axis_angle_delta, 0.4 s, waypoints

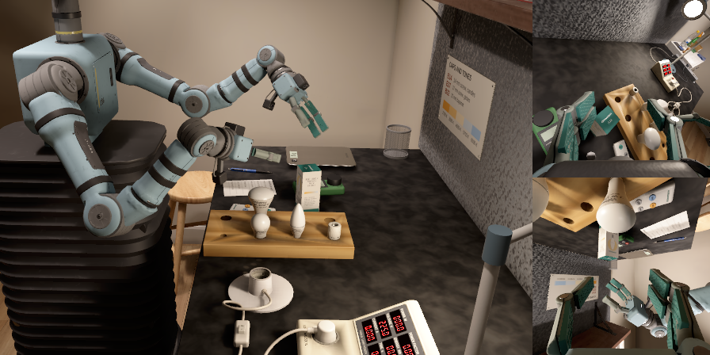R 480 -144 203, 52 74 -42, -82 57 0, 85. L 613 -17 231, 47 -66 -59, -49 -75 45, 82. Camera 495 -1289 646, 0 91 -40, 100 1 2

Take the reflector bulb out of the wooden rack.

right position: 0.1 -0.2 -3.9
left position: 0.0 0.1 -3.2; rotation: 0.86 0.50 -0.08 0.1
